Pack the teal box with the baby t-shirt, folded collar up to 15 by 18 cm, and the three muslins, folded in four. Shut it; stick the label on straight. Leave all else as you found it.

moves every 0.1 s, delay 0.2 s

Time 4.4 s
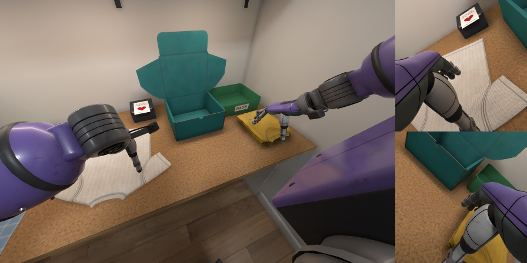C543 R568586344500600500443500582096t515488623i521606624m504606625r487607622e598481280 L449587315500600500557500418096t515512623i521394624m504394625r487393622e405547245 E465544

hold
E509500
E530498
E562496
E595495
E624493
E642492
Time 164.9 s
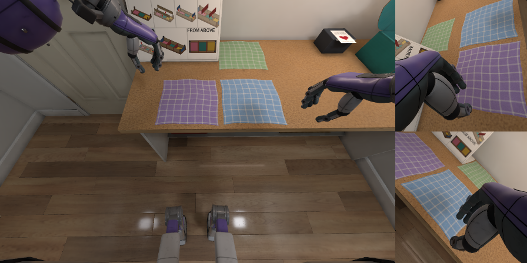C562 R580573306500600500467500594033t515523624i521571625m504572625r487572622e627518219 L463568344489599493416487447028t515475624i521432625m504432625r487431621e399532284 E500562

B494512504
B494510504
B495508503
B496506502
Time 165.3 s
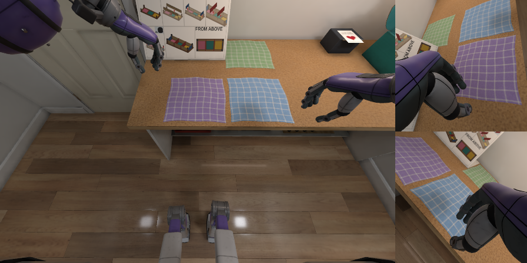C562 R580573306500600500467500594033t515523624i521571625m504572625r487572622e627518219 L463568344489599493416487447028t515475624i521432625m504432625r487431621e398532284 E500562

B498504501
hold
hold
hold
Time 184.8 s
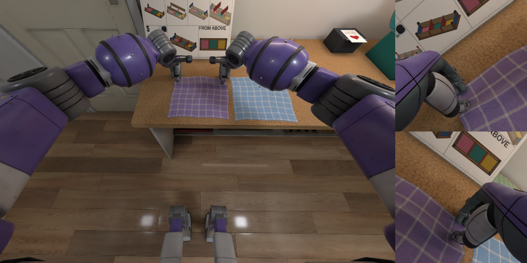C562 R529608377500600499502501600016t515532624i521563625m504564625r488564622e578553295 L478608379500600499499499400016t515469624i521438625m504437625r488436622e428551298 E500562

R500501500t500494500i500507501m500504500r500503500 L500501500t500503501i500493501m500494501r500497500
R500501498t500496500 L500501499t500503500
R500501497t500496500i501510500m500507500r500505500 L500502498t500505500i500492500m500493500r500496500
R500501497t500497500i501510500m500504500r500504500 L500502497t500507500i500492500m500492500r500496500
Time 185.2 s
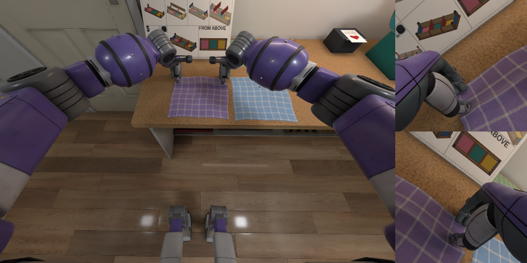C562 R529608377500600499502501600023t515527624i521565625m504566625r488566622e578553295 L478608379500600499499499400020t515470625i521435626m504435626r488434622e427551298 E500562

R500502498m500502500 L500502497t500505500i500492500
R500502499501500500500 L500502498502500500500t500502500e497498500
R500502499502500500500i500503501
Rt501503500i500501500r500497500 Lt500498500i500497500m500497500r500501500
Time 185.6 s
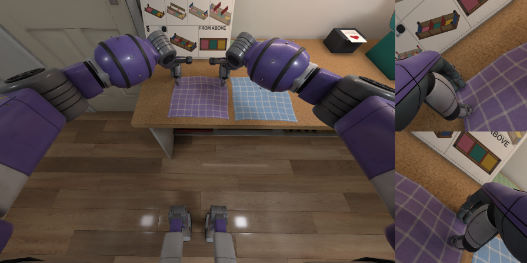C562 R529608376500600500501500600032t515525624i521573625m504570625r487570622e579554295 L478608377500600499499499400034t515477624i521428625m504428625r488430622e426551298 E500562

Rt501508499i499495499m500498499 Lt501493499i500504500m500502500r500503500
Rt501513497i499491498m500497499 Lt501488497i500508499m500504499
Rt501513497m500497499 Lt501485497i500509499m500506499
R500502501t501507499i500496500m500498500r500498500 L500502501i500507499r500501500
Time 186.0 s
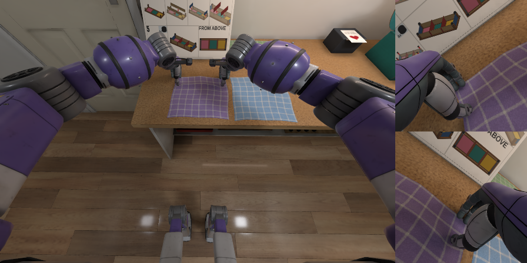C562 R529608376500600501501499600027t515528624i521572625m504569625r487568622e580554294 L478608377500600501499501400032t515474624i521427625m504427625r488431622e426551298 E500562

Rt500499501i500500501 Lt500497500i500503500r500502500
Rt500496502r500497500 Lt499514503i500497501m500499501r500497500
Rt500496501m500499500 L500502499500500500500m500499501
Rt500496501r500498500 Li500496501
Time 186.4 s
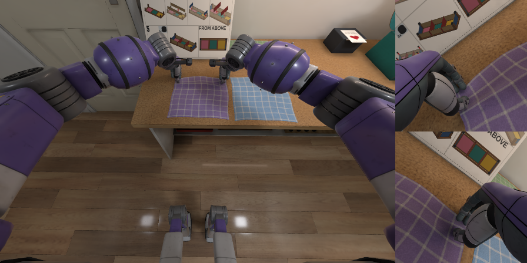C562 R529608376500600501501499600015t516537622i521567625m504567624r488566622e579554294 L478608378500600501499501400015t516462622i521433625m504431624r488433622e426551297 E500562

Rm500499501r500498500 L500502500t500508501i500496501r500499500
Rt500497501 Lt500507501i500497501m500501500r500501500
Rt500496501r500501500 Lt500507501
Rt499494501i500501500m500501500r500503500 Lt500507501
R500502501t499492501m500502500r500505500 Lr500501500
Rt499494501i501500500m500501500r500503500 L500502501t500504501i500500501r500501500
